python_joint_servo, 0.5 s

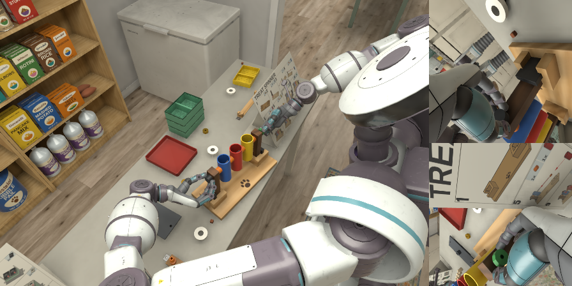R joints 68 94 -86 129 135 -19 75, 459 -258 985, 20 98 0, 34 -7 -94, 18, tips 16 32 153, 29 86 155, 9 54 88. L joints 102 49 -113 96 -22 78 -49, 528 77 982, -20 -98 0, 85 -18 49, 18, tips 21 -36 153, 33 -74 154, 9 -76 154. Torso joints 508. Base. Camera 138 541 1907, 38 -53 -76, -84 -53 -6
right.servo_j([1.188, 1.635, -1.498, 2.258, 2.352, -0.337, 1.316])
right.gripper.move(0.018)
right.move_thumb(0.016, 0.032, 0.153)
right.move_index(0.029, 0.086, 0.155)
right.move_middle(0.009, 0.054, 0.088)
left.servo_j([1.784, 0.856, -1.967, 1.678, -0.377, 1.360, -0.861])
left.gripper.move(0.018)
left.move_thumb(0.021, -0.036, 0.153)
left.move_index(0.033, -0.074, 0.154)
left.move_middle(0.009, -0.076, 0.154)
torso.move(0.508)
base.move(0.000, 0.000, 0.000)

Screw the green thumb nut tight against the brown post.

right.servo_j([1.188, 1.635, -1.499, 2.257, 2.353, -0.337, 1.316])
right.gripper.move(0.000)
right.move_thumb(0.010, 0.052, 0.152)
right.move_index(0.036, 0.065, 0.153)
right.move_middle(0.009, 0.054, 0.087)
left.gripper.move(0.003)
left.move_thumb(0.023, -0.056, 0.147)
left.move_index(0.031, -0.062, 0.150)
left.move_middle(0.008, -0.065, 0.149)
